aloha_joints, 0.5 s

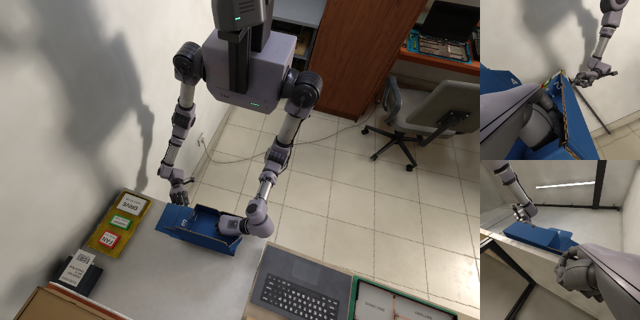R joints -2 13 50 149 -74 -144, 408 -156 746, 74 58 -34, 27 20 94, 0, tips 33 78 94, 26 110 121, 5 40 64, -11 37 59, -27 36 54. L joints 8 -6 98 49 -92 -71, 449 60 834, 5 -32 -94, -16 93 -33, 0, tips 21 -44 81, 20 -47 125, 5 -44 74, -11 -40 66, -27 -37 60. Torso joints 488. Base. Camera 769 242 1921, -51 -18 -84, -35 94 1
[0.144, -0.111, 1.711, 0.852, -1.612, -1.247, 0.00, 0.021, -0.044, 0.081, 0.020, -0.047, 0.125, 0.005, -0.044, 0.074, -0.011, -0.040, 0.066, -0.027, -0.037, 0.060, -0.038, 0.224, 0.870, 2.598, -1.285, -2.510, 0.00, 0.033, 0.078, 0.094, 0.026, 0.110, 0.121, 0.005, 0.040, 0.064, -0.011, 0.037, 0.059, -0.027, 0.036, 0.054, 0.488, 0.000, 0.000, 0.000]

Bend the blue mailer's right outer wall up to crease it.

[0.141, -0.113, 1.697, 0.843, -1.600, -1.261, 0.00, 0.021, -0.045, 0.081, 0.020, -0.050, 0.125, 0.005, -0.043, 0.074, -0.011, -0.040, 0.066, -0.027, -0.037, 0.060, -0.215, 0.320, 1.441, 2.325, -0.926, -2.097, 0.00, 0.033, 0.078, 0.094, 0.026, 0.110, 0.122, 0.005, 0.040, 0.064, -0.011, 0.037, 0.059, -0.027, 0.037, 0.054, 0.487, 0.000, 0.000, 0.000]
